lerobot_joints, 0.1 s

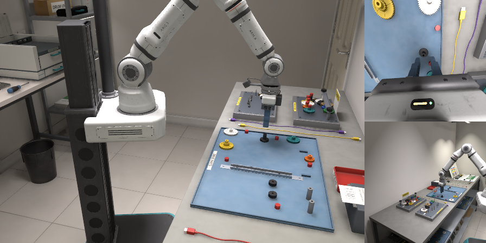R joints 13 34 109 0 37 6, 555 -110 83, -1 0 -100, 33 94 0, 27. Torso joints 552. Base. Camera 174 -1234 615, 5 91 -42, 100 -5 0
{"j1.pos": 12.6, "j2.pos": 34.4, "j3.pos": 109.0, "j4.pos": 0.3, "j5.pos": 36.9, "j6.pos": 6.5, "grip.pos": 24, "t1.pos": 551.7, "forward.pos": 0.0, "left.pos": 0.0, "turn_left.pos": 0.0}

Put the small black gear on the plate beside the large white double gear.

{"j1.pos": 13.2, "j2.pos": 35.6, "j3.pos": 109.2, "j4.pos": -0.1, "j5.pos": 35.4, "j6.pos": 6.3, "grip.pos": 24, "t1.pos": 551.7, "forward.pos": 0.0, "left.pos": 0.0, "turn_left.pos": 0.0}
